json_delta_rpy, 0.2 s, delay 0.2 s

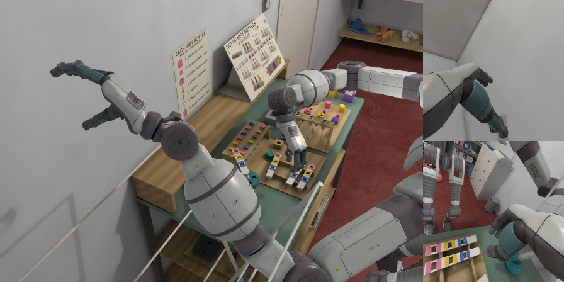R 536 70 156, 1 5 -100, -73 68 3, 33, tips 21 32 153, 34 84 155, 9 85 155. L 866 667 702, 91 37 -18, -20 0 -98, 119, tips 21 14 152, 30 -130 154, 6 -130 154. Camera 232 1080 1158, 42 -63 -65, -85 -53 -4

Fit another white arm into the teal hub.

{"right": {"position": {"x": -14.6, "y": -16.6, "z": -23.2}, "rotation": {"roll": -0.6, "pitch": -0.1, "yaw": 13.5}}, "left": {"position": {"x": 0.1, "y": -0.1, "z": 0.0}}}
